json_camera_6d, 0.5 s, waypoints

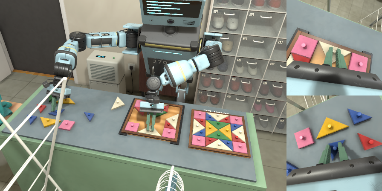R -447 73 1254, -20 97 16, -93 -24 28, 23. L 34 152 1150, -7 100 -2, -99 -7 8, 11. Base. Camera 858, 1 -80 -60
{"right": {"position": [-0.447, 0.073, 1.254], "rotation": [-0.311, 0.089, -0.946, -0.929, -0.237, 0.284], "gripper": 0.023}, "left": {"position": [0.034, 0.152, 1.150], "rotation": [-0.076, -0.023, -0.997, -0.994, -0.073, 0.078], "gripper": 0.011}, "base": [0.000, 0.000, 0.000]}

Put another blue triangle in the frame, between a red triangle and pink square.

{"right": {"position": [-0.447, 0.073, 1.254], "rotation": [-0.312, 0.089, -0.946, -0.929, -0.238, 0.284], "gripper": 0.007}, "left": {"position": [0.033, 0.152, 1.150], "rotation": [-0.075, -0.020, -0.997, -0.994, -0.075, 0.076], "gripper": 0.026}, "base": [0.000, 0.000, 0.000]}
